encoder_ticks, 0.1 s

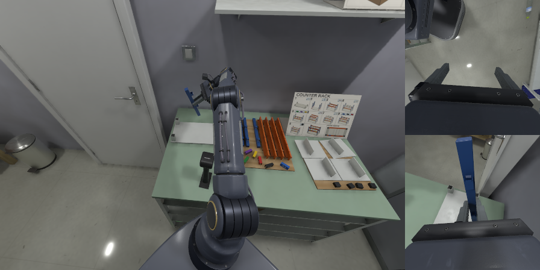R joints 35 52 -32 40 61 90 56, 570 -538 204, 51 56 -65, 83 -51 21, 16. L joints 43 -29 -22 123 -21 67 -39, 91 440 253, 0 0 -100, -34 94 0, 110. Torso joints 413. Base. Head -45 48. Camera 27 -57 742, 47 -47 -75, -71 -71 0
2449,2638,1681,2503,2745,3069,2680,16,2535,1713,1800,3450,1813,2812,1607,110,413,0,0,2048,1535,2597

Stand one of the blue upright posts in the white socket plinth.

2440,2661,1720,2500,2799,3033,2767,0,2535,1713,1800,3450,1813,2812,1607,110,413,0,0,2048,1537,2597
